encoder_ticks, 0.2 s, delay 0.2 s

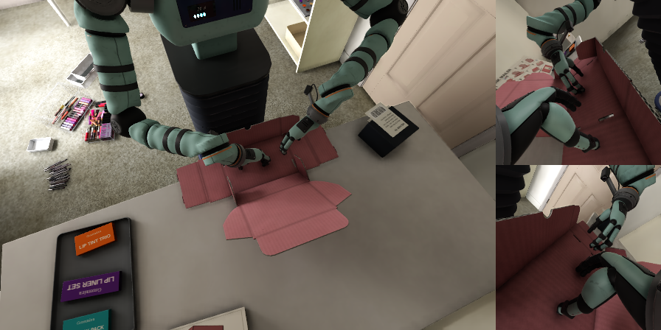R joints 28 21 -36 101 80 -88 -11, 389 -21 815, 1 1 -100, 10 99 1, 61, tips 13 2 104, 18 76 105, 3 76 105. L joints 38 59 -58 117 78 -47 0, 377 119 840, 3 -8 -100, -34 94 -9, 61, tips 13 -3 105, 18 -76 106, 3 -77 105. Torso joints 277. Base. Camera 656 -141 1473, -38 15 -91, 36 93 0
2372,2291,1639,3200,2954,1044,1924,61,13,2,104,18,76,105,3,76,105,2480,2715,1390,3380,2937,1510,2050,61,13,-3,105,18,-76,106,3,-77,105,277,0,0,2048

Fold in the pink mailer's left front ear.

2368,2287,1636,3182,2948,1049,1909,64,13,2,105,18,77,105,4,82,107,2397,2848,1450,3333,3367,1507,1510,62,13,-2,105,19,-76,105,3,-77,105,276,0,0,2048
